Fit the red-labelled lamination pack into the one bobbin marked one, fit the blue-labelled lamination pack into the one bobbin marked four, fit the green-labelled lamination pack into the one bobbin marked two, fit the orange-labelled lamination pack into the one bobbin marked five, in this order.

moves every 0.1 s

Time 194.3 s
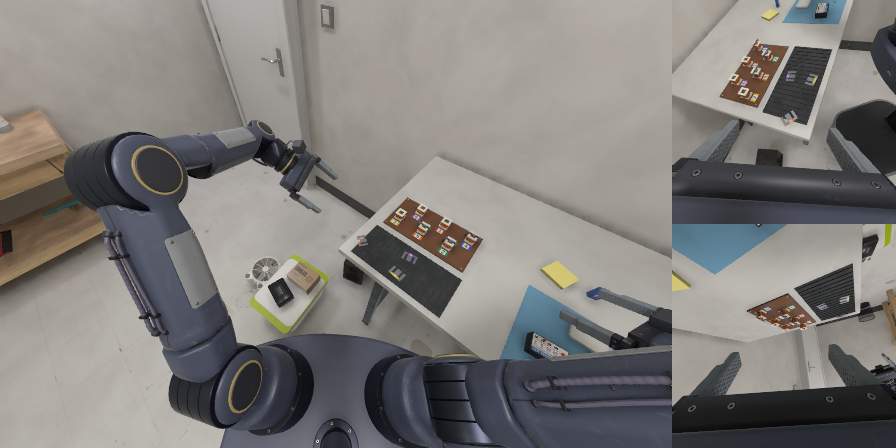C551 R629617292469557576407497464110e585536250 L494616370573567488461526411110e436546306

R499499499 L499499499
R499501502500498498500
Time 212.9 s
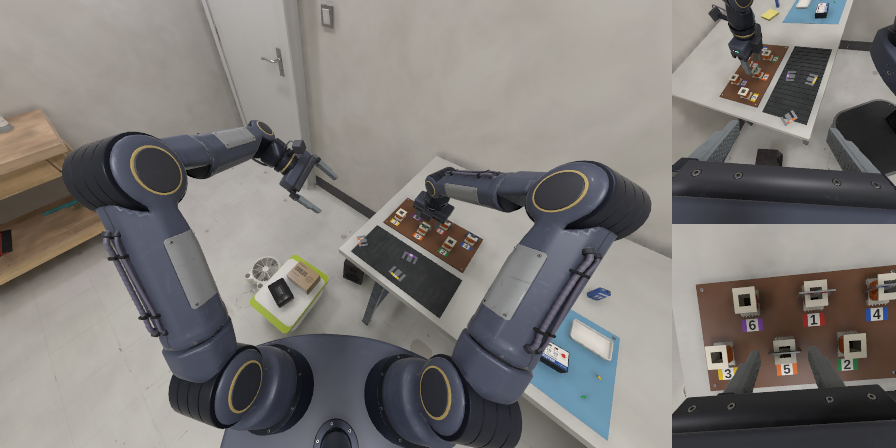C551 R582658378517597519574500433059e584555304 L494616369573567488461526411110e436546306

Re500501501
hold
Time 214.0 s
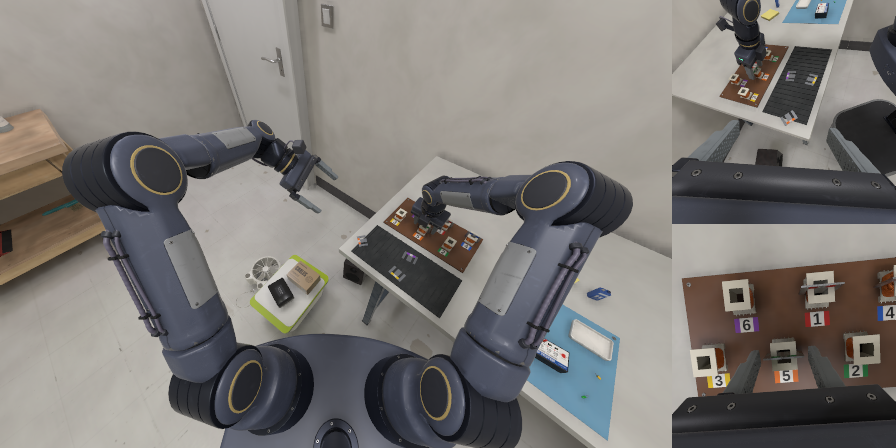C551 R582665377518596520574500433059e583558307 L494616369573567488461526411110e436546306

hold
hold
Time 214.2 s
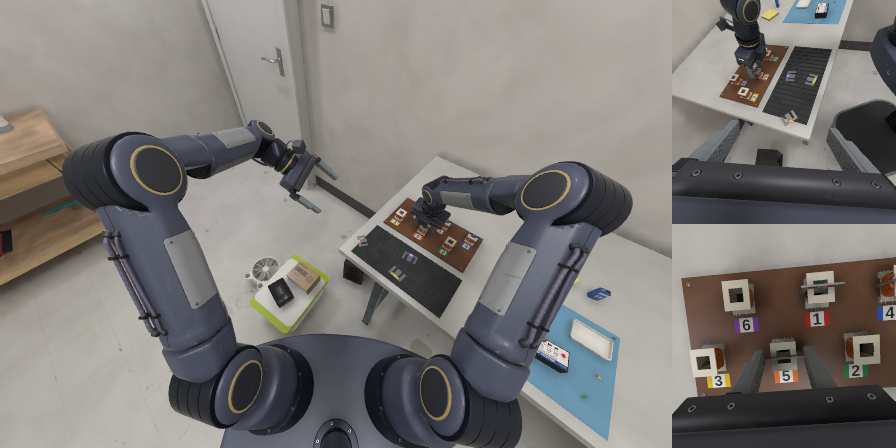C551 R582665377518596519574500433047e583558307 L494616369573567488461526411110e436546306

hold
hold
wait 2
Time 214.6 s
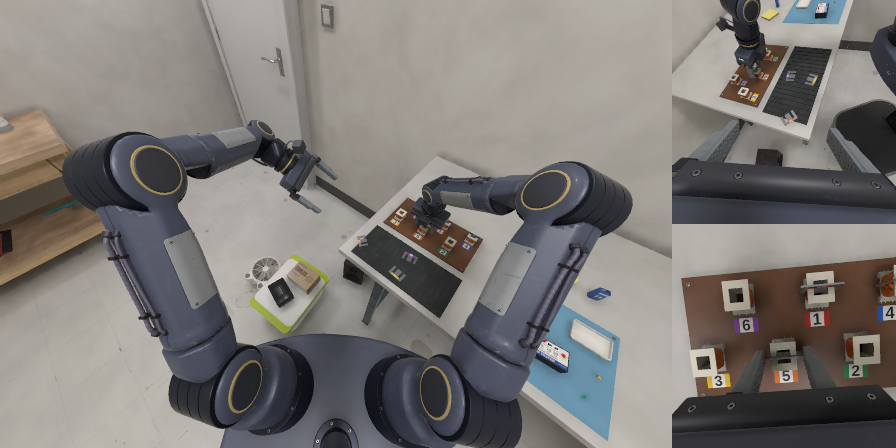C551 R582665377518596519574500433047e583558307 L494616369573567488461526411110e436546306

R500494499
R499488499
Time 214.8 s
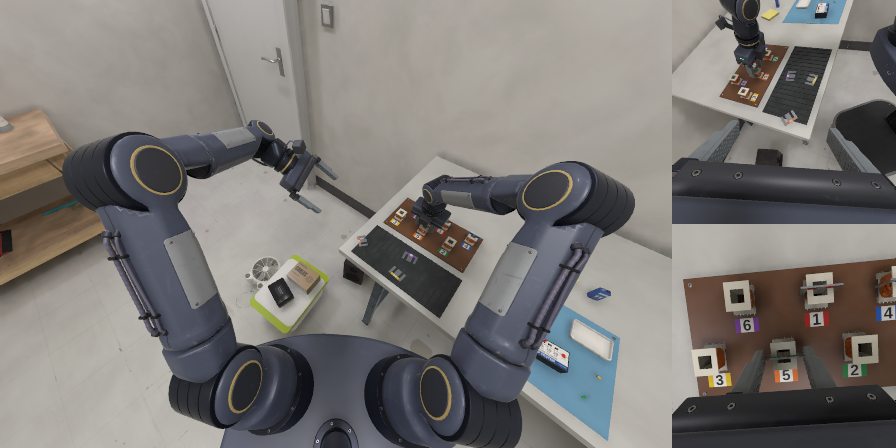C551 R582663377518596520574500433047e583557306 L494616369573567488461525411110e436546305

R499481499
R501478498
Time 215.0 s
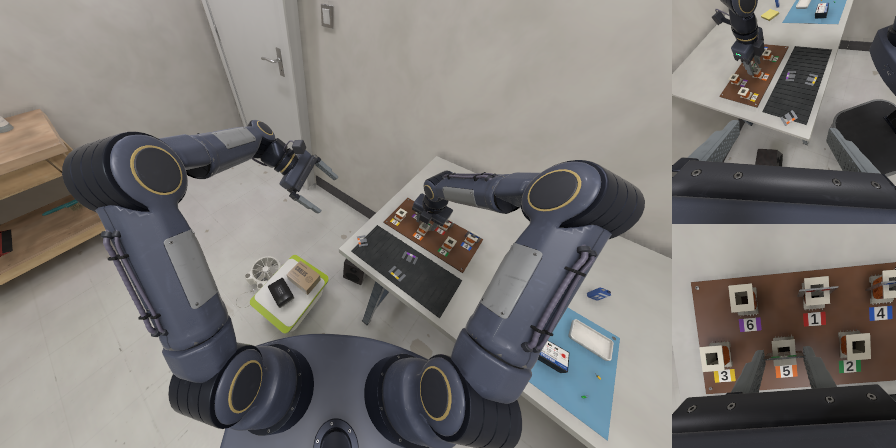C551 R582659377518596520574500433047e583556305 L494616369573567488461525411110e436546306

R507478493
R514483486
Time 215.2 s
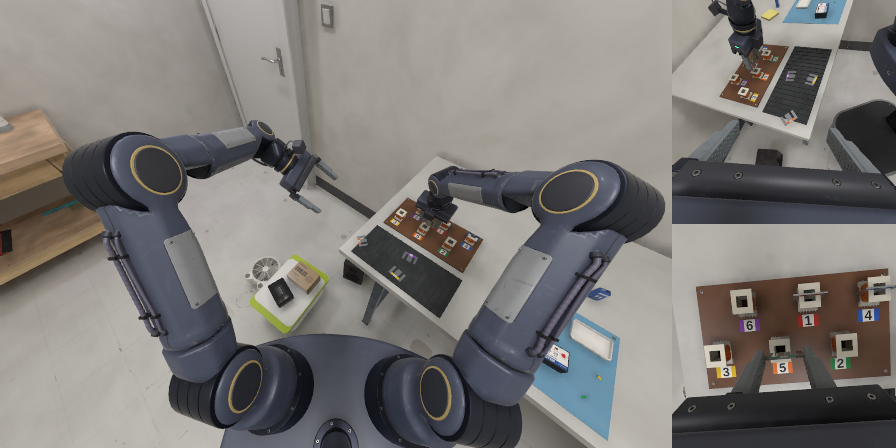C551 R584655376518596520574500433047e584553302 L494616369573567488461525411110e436546306

R523490478
R530496472
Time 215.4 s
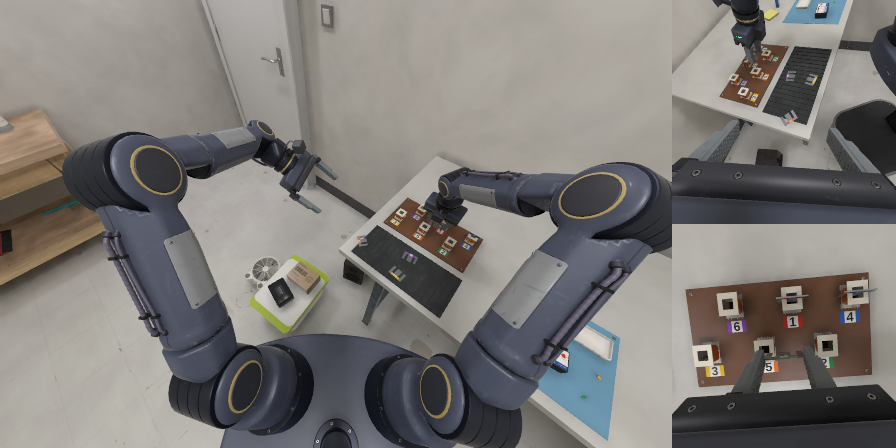C551 R590653370518596520574500433047e586551297 L494616369573567488461525411110e436546306

R531500471
R527502474
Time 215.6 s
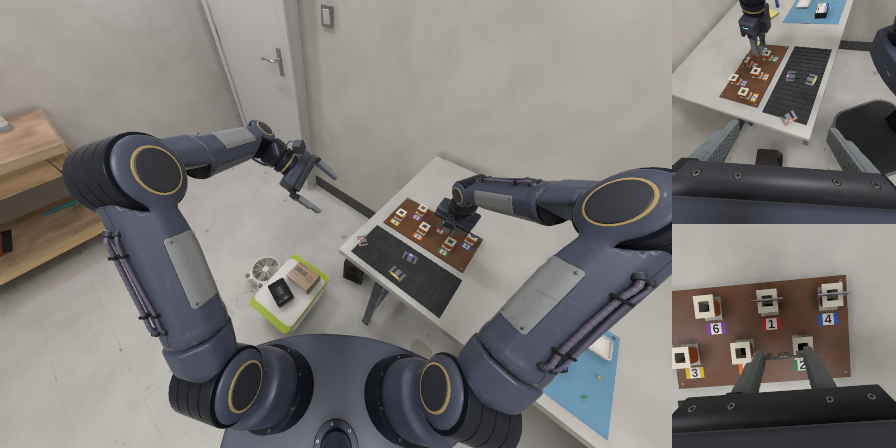C551 R596654364518596520574500433047e589549292 L494616369573567488461526411110e436546306

R517506483e510500491
R508509491
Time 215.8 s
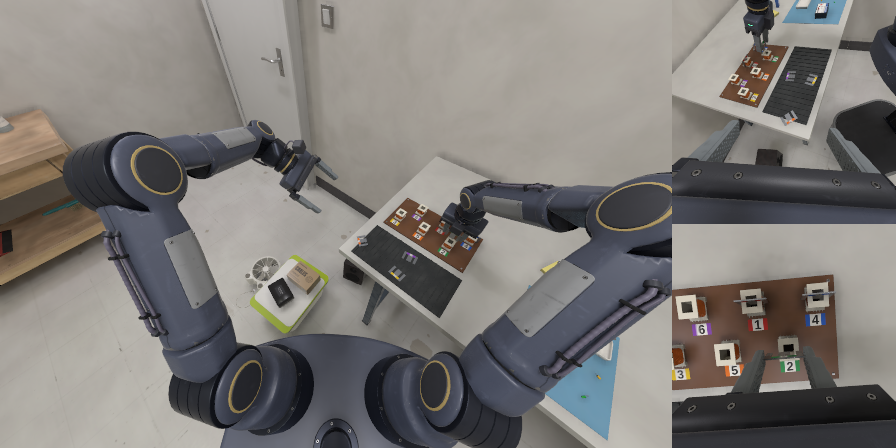C551 R600655362518596520574500433047e591549289 L494616370573567488461526411110e436546306

R503507496
hold
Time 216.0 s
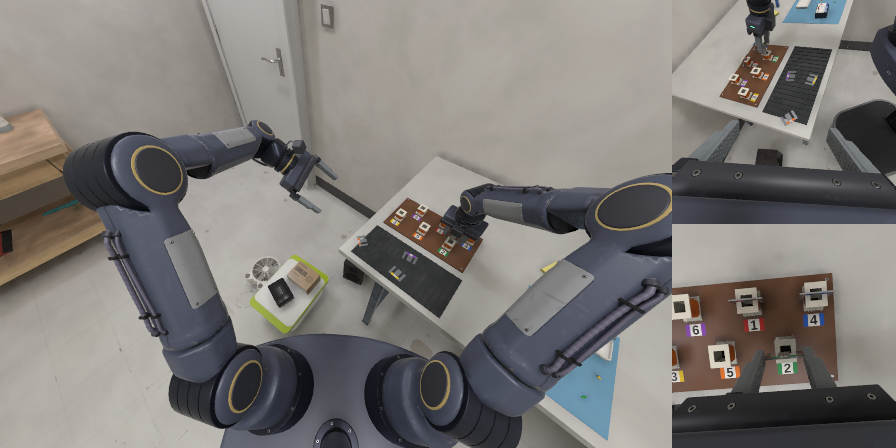C551 R600657361518596520574500433047e591549290 L494616370573567488461525411110e436546306

hold
R499503499
R500507499
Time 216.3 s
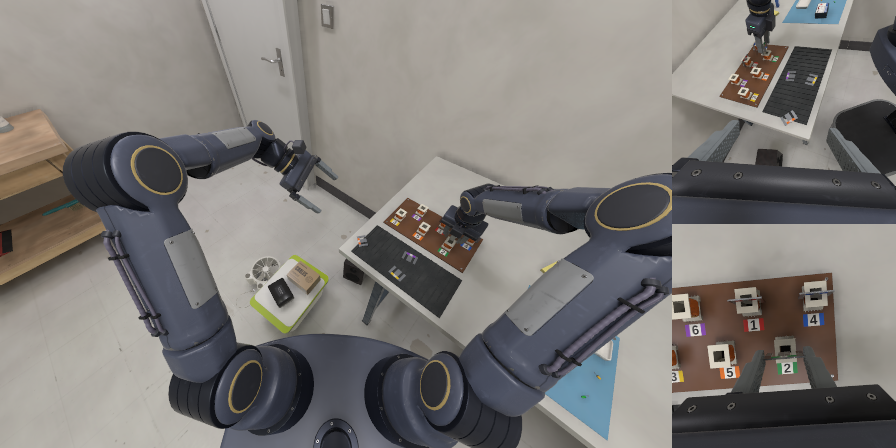C551 R600657361518596520574500433047e591549290 L494616370573567488461526411110e436546306

R501506498
R502503497
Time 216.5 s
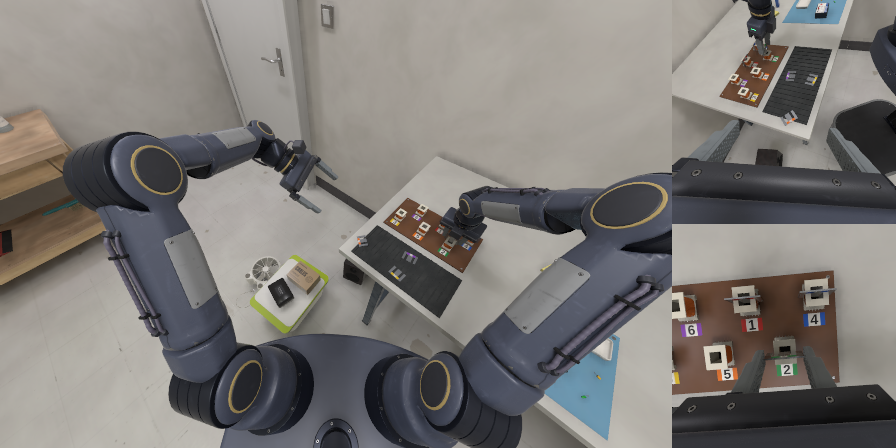C551 R600659361518596519574500433047e592550291 L494616369573567488461525411110e436546306

R502500497
R503500497
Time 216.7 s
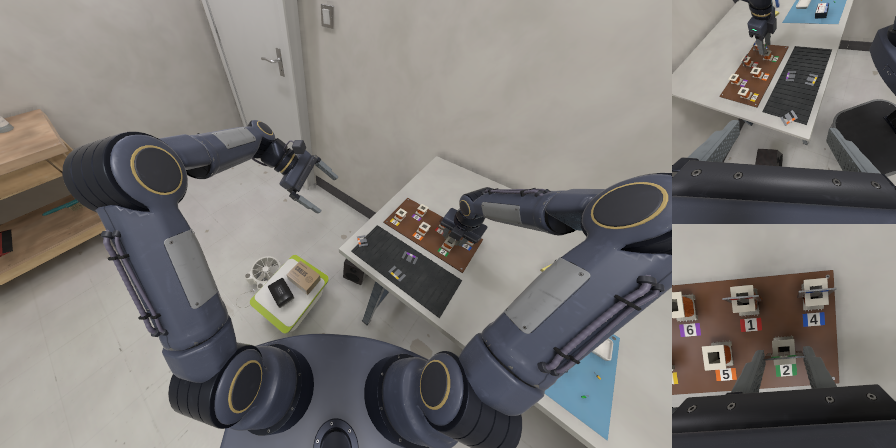C551 R601659361517596520575500433047e592550291 L494616369573567488461525411110e436546306

R501500498
R500500500
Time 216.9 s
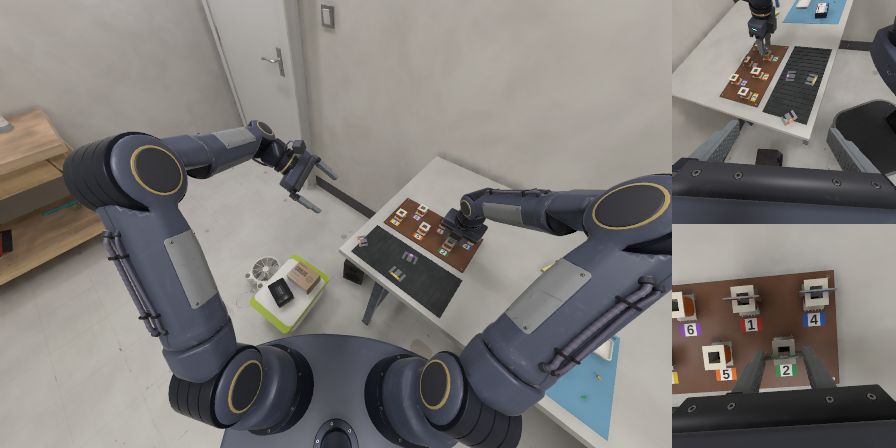C551 R601659361517596520575501433047e592550290 L494616369573567488461526411110e436546306

R498500501
R497500502
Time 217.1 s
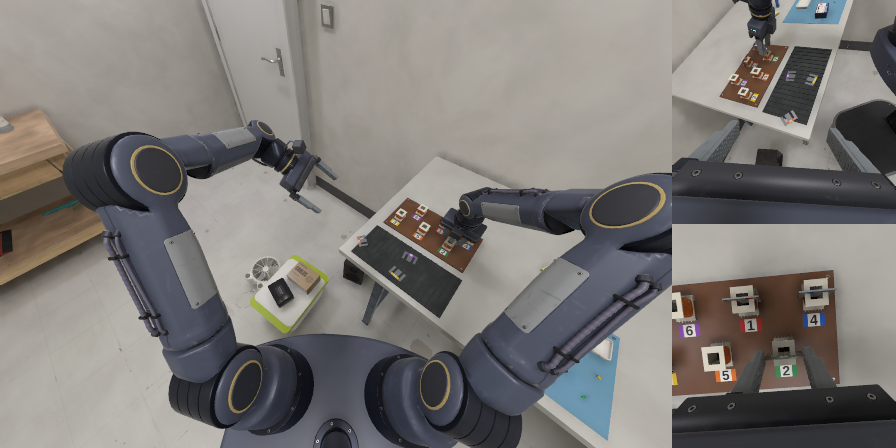C551 R601660361518596520574500433047e592550291 L494616369573567488461526411110e436546306

R498502500
R500504499501500501500
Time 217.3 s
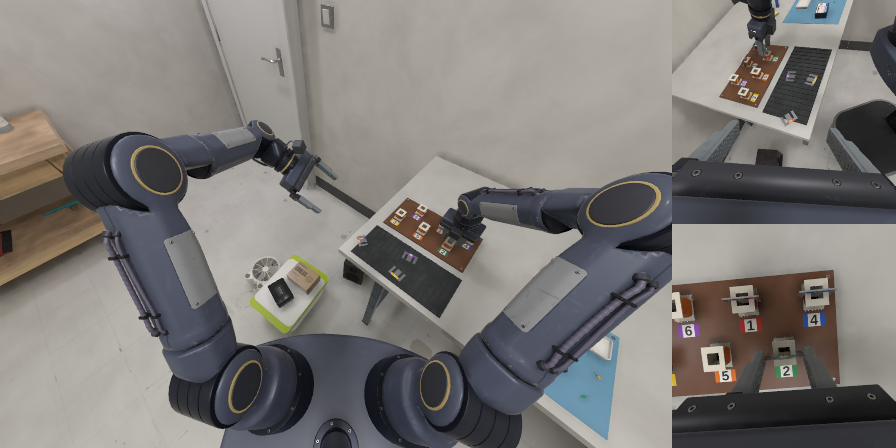C551 R600660361518596519574499433047e591550292 L494616370573567488461526411110e436546306

R500508498
R500511498
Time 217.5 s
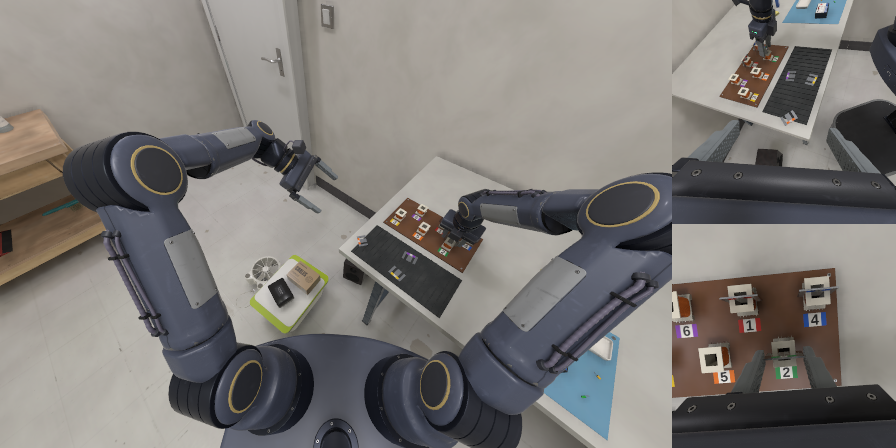C551 R601662361517597520574500433047e592551292 L494616370573567488461525411110e436546306

R500509499
R500506499
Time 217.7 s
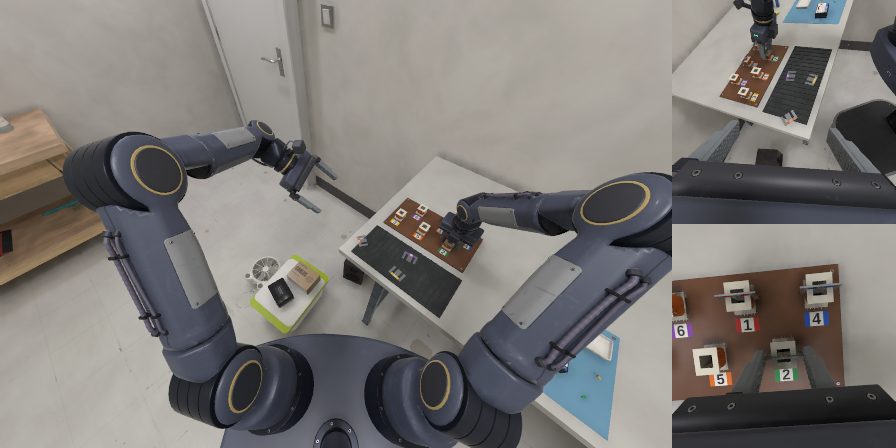C551 R601664361517596520574500433047e592552293 L494616370573567488461525411110e436546306

R499503499
hold
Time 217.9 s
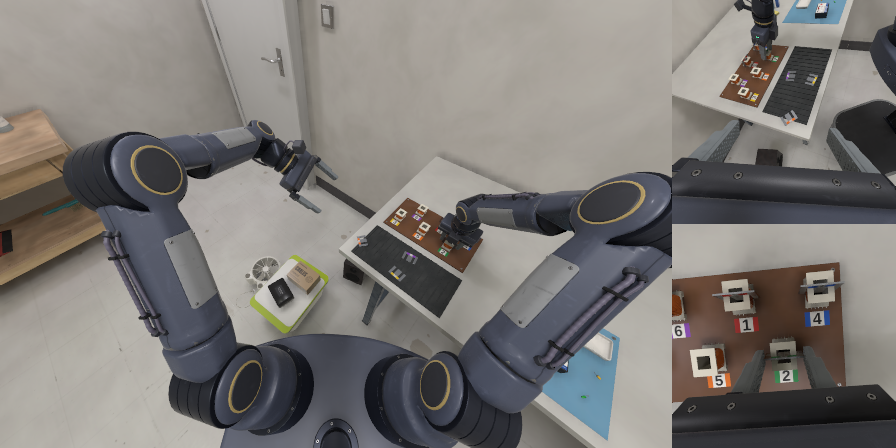C551 R601665361517596520574500433047e592552294 L494616370573567488461526411110e436546306

hold
R500500499500500500512
hold
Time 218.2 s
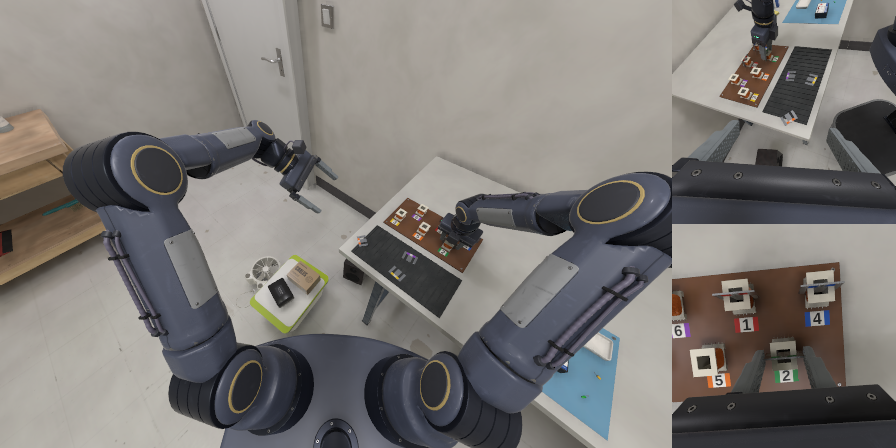C551 R601665361518596520574500433047e592552294 L494616370573567488461526411110e436546306

hold
hold
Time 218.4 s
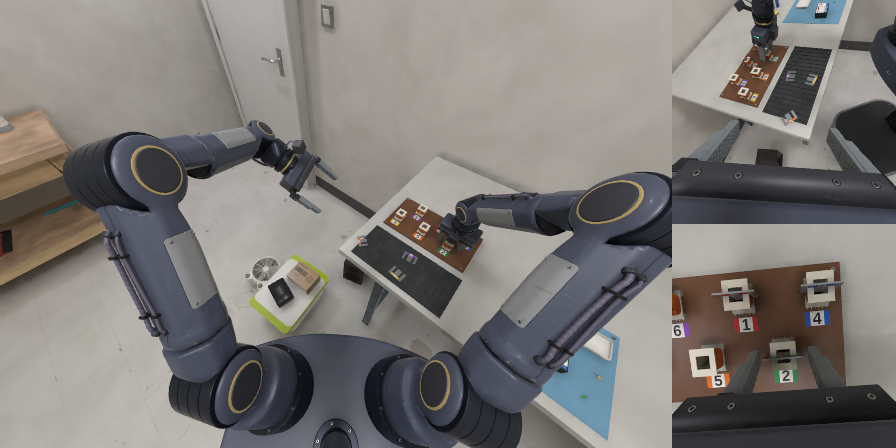C551 R601665361518596520574500433059e592552294 L494616369573567488461525411110e436546306

R500498500 L498499499
R499490500 L488499498
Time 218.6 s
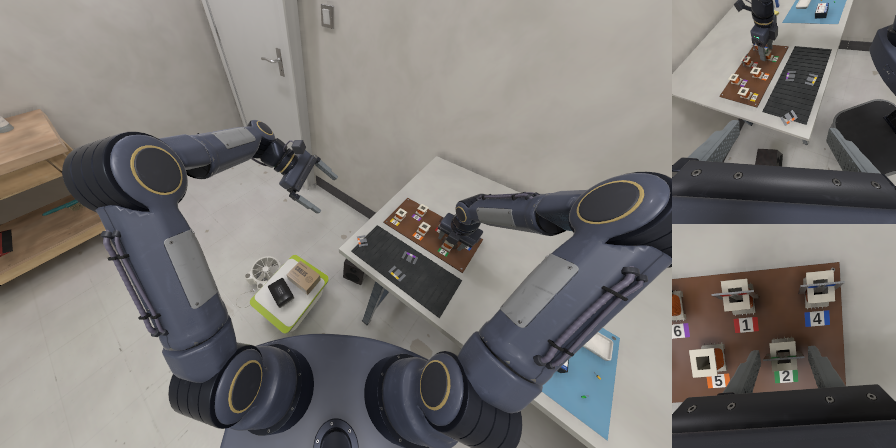C551 R601665361517596520574500433059e592552294 L494616369573567488461525411110e436546306

R497483499 L476500497
R487482500500503498500 L465500495
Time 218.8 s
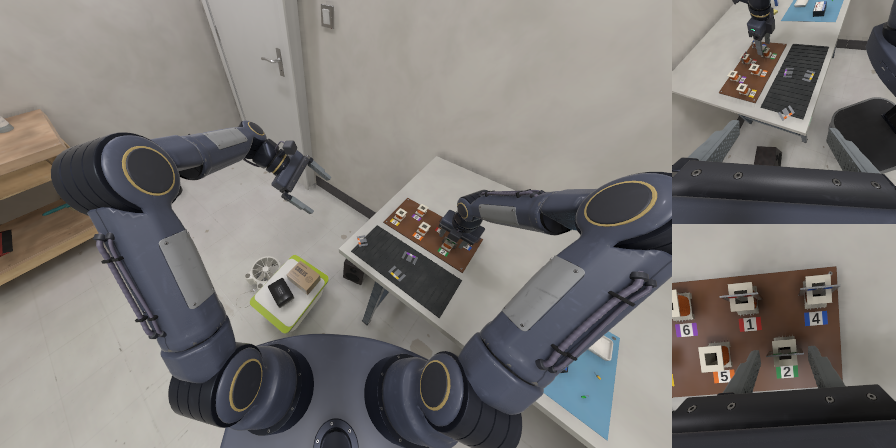C551 R599661361518596520574500432059e591551292 L487616369573567488461526411110e434546305

R475485501500507496500 L460499495
R461491503501510495500 L457499496
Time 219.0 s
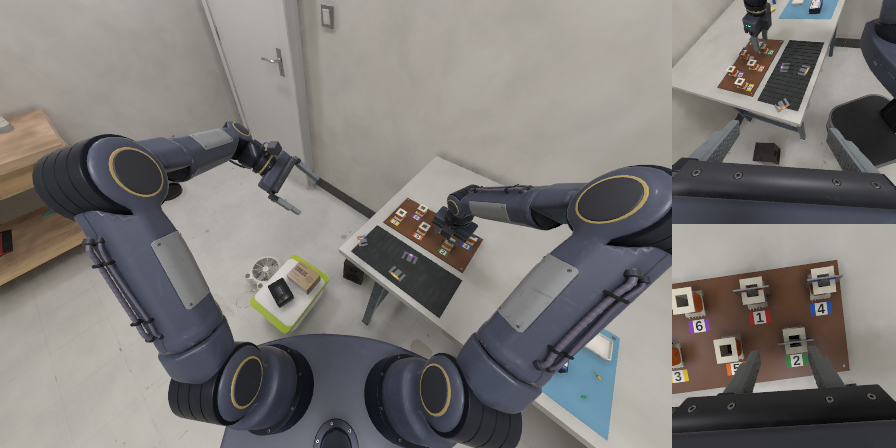C551 R593658361523596519569498428059e587549293 L478616368573567488462526411110e431546303

R453497503501512494500 L457500496
R449500503501513493500e465502522 L457500496
